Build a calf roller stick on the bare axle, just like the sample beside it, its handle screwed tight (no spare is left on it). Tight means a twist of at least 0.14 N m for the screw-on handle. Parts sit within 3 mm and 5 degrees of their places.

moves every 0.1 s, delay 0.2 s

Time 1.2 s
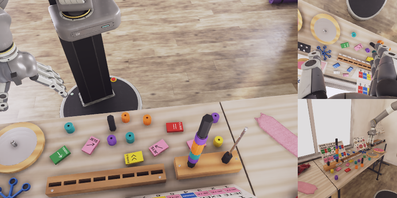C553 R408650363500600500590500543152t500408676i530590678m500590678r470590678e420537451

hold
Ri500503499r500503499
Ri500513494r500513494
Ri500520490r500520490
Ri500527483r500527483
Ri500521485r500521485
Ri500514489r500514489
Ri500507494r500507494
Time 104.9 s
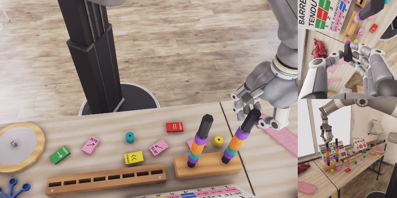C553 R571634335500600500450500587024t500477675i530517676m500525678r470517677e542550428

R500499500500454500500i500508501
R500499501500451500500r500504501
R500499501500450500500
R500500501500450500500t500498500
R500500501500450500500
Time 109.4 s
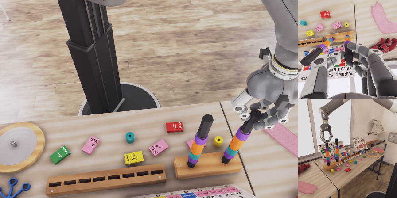C553 R570634335501600500599499484019t500482675i530508674m500524679r470506674e519530412

R500499501500553501500
R500500501500553501500
R501500501500552500500
R501500501500552500500
R501500500500552500500
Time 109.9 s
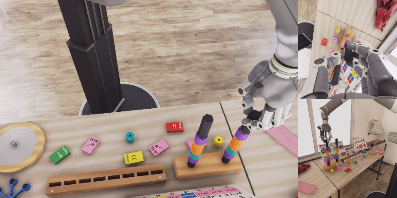C553 R571634336500600500537500407019t500482675i530508674m500524679r470506674e526532418

R501500500501552500500
R501500500501553500500
R501500500500552500500
R501500500500547500500e512512508
R501500499500541500500
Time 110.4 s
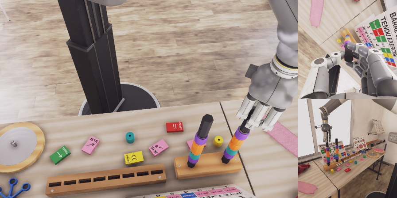C553 R571634335500600500440500420019t500482675i530508674m500524679r470506674e532536422

R501500499500535500500
R500500499500530500500t500515494m500480494
R500500500500525500500
R500500500500521499500
R500500500500517499500
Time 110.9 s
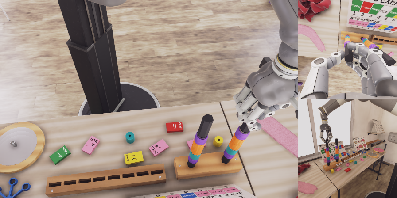C553 R572634335499600500401499484019t500482675i530508674m500524679r470506674e537542425

R500500500500513500500
R500500500500510500500
R500500500500507499500
R500500500500504499500
hold
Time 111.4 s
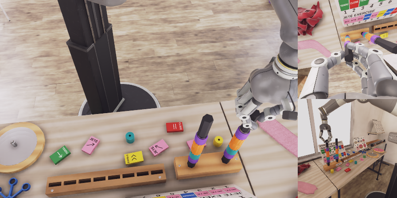C553 R572634335499600500401499514019t500482675i530508674m500524679r470506674e538544426

hold
R500500500500504500500
R500500500500507500500
R500500500500507500500
R499500500500505499500
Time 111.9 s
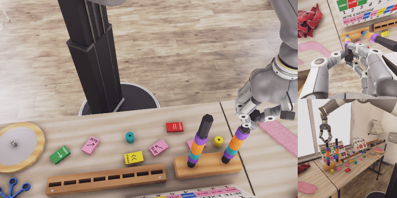C553 R572634335499600500402500519019t500482675i530508674m500524679r470506674e539544426

R499500500500503499500
hold
hold
R500499500500502500500t500507497m500489497
Rt500499500m500499500
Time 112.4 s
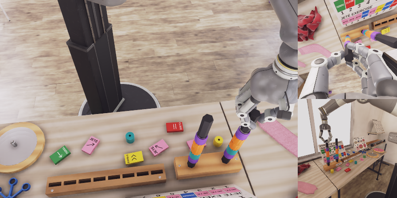C553 R572634335500600500403500525020t500482675i530508674m500525679r470506674e539545426

R499498500t500499500i500502500m500501500r500502500
R499496500t500498500i500503500m500503500r500503500
R500488500t500497499i500505500m500504499r500505500
R499478501t500493500i500512502m500507500r500514502
R494469508t500483500i500521503m500513499r500521503
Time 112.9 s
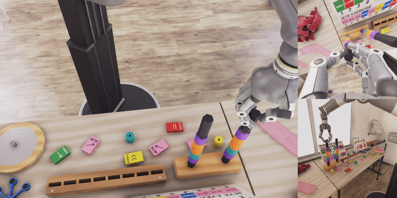C553 R572633335500600500403500526025t500478676i530510674m500527679r470508674e539544426

R488465516t500479501i500527503m500517499r500522503
R479471526i500521502m500511499r500522502
R472482534i500513501m500504500r500515501
R472489535m500499500e496471535
R476492530r500504500
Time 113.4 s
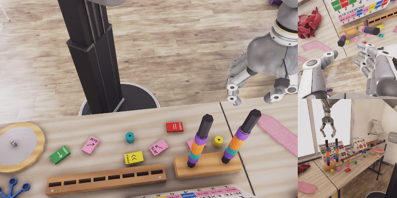C553 R565618343500600499404501526062t500458676i530538678m500544678r470536678e537531435

R483496521501500501500
R489498514i500501500
R494499506
hold
hold
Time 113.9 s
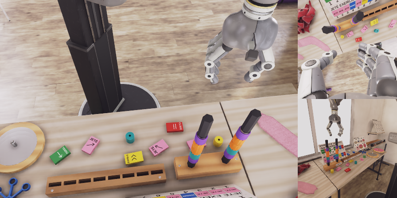C553 R555614356501600499404501526064t500456676i530542678m500543678r470542678e534519449

hold
R500500501
hold
hold
hold
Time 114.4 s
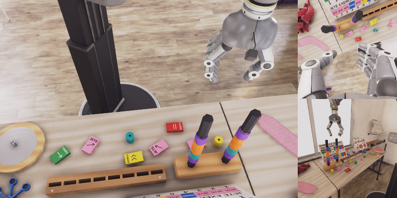C553 R555614356500600500404500526064t500456676i530542678m500543678r470542678e534519449

hold
hold
hold
hold
hold
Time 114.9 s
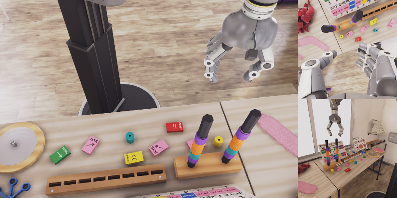C553 R555614356500600500404500526064t500456676i530542678m500543678r470542678e534518449

hold
hold
hold
hold
hold
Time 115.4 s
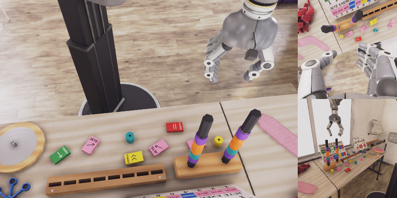C553 R555614356500600500404500526064t500456676i530542678m500543678r470542678e534519449

done
